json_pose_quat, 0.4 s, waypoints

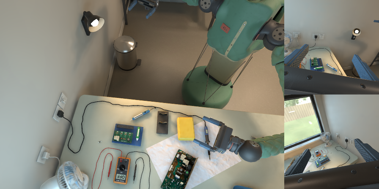R 607 -387 515, 98 20 -7, 20 -98 0, 110. L 860 276 414, 31 -95 -8, -95 -30 -5, 110. Base. Camera 1213 297 1257, -30 -35 -89, -72 69 -3
{"right": {"position": [0.607, -0.387, 0.515], "rotation": [0.069, -0.729, -0.075, -0.677], "gripper": 0.110}, "left": {"position": [0.860, 0.276, 0.414], "rotation": [0.387, 0.582, -0.446, 0.559], "gripper": 0.110}, "base": [0.000, 0.000, 0.000]}

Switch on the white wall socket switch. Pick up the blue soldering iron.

{"right": {"position": [0.608, -0.387, 0.516], "rotation": [0.069, -0.728, -0.075, -0.678]}, "left": {"position": [0.860, 0.276, 0.415]}, "base": [0.059, 0.027, 0.128]}
